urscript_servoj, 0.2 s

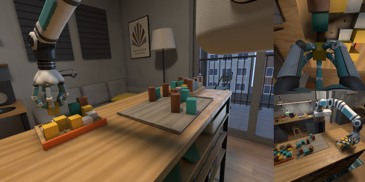R joints -21 74 41 0 58 -112, 772 281 112, 11 4 -99, -69 73 -4, 39, tips 0 -26 146, 25 -8 146, 16 22 146, -18 24 146, -25 -8 146. Torso joints 830. Base. Camera 122 285 257, 81 -55 -22, -58 -81 -8
servoj([-0.3746, 1.2968, 0.7146, 0.0019, 1.0086, -1.9563])
rq_move(192)
set_thumb([0.000, -0.026, 0.146])
set_index([0.025, -0.008, 0.146])
set_middle([0.016, 0.022, 0.146])
set_ring([-0.018, 0.024, 0.146])
set_little([-0.025, -0.008, 0.146])
set_torso([0.830])
set_base([0.000, 0.000, 0.0000])

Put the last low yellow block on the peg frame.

servoj([-0.3742, 1.2948, 0.7183, 0.0018, 1.0068, -1.9567])
rq_move(216)
set_thumb([-0.001, -0.018, 0.143])
set_index([0.018, 0.001, 0.142])
set_middle([0.006, 0.009, 0.138])
set_ring([-0.008, 0.011, 0.138])
set_little([-0.012, -0.002, 0.140])
set_base([0.000, 0.000, -0.0002])
